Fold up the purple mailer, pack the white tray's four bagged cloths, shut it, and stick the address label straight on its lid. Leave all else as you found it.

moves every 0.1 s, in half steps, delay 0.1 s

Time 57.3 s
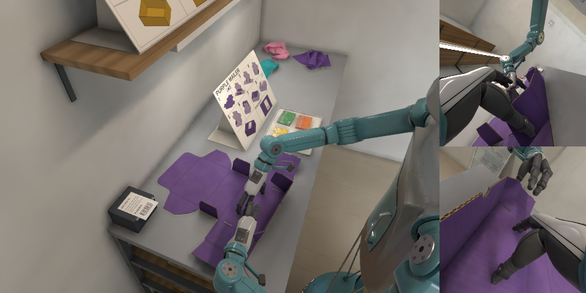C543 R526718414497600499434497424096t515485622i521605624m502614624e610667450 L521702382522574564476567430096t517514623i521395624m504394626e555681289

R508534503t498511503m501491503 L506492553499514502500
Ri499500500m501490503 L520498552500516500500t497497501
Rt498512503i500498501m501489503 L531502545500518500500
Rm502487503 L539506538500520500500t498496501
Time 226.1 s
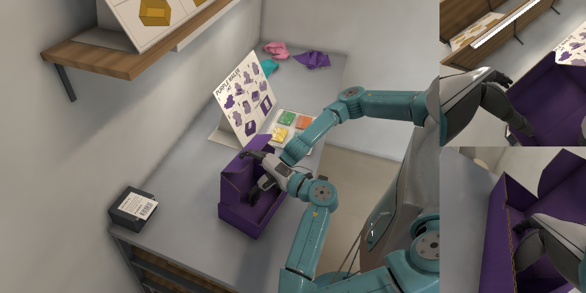C543 R538718418498600499408497461096t516490622i521604625m504607625e617650470 L524660401448571547553570453096t515513623i521395624m504396626e534667303

hold
hold
hold
hold
Rm500497502
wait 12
Rt500502501
hold
hold
hold
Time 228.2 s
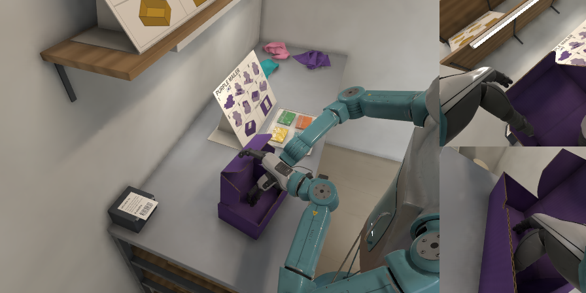C543 R538717418497600499408497461096t515490623i521604625m504606625e617650470 L523660401448572547554570453096t515513623i521395624m504394625e534667303

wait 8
Rm499498501
hold
hold
Rm500499502
hold
hold
hold
Rt500502500
Rm500499501
hold
hold
hold
hold
hold
Rm500499500
hold
hold
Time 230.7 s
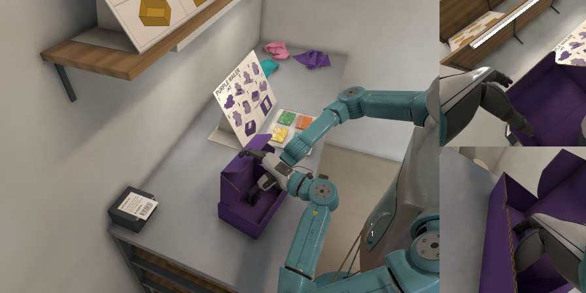C543 R538717418497600499408497461096t515490622i521604625m504606625e617650470 L523660401448572547554570453096t515513623i521395624m504394625e534667303

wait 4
Rt501502500m500499502
hold
hold
Rm500498502
hold
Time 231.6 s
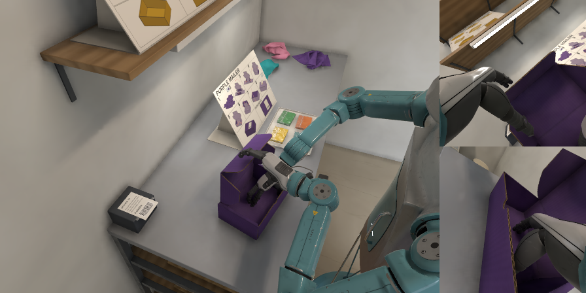C543 R538717418497600499408497461096t516490622i521604625m504607625e617650470 L524660401448572547554570453096t515513623i521395624m504394625e534667303

hold
hold
hold
Rm500498501
hold
hold
hold
hold
hold
hold
Rt500502500
hold
hold
hold
hold
hold
hold
Rm499498501
hold
hold
hold
hold
hold
hold
hold
Rm500497502
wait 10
Rm501498501
hold
hold
Rm500498501
hold
hold
hold
hold
hold
hold
Rt501502501
hold
hold
hold
hold
hold
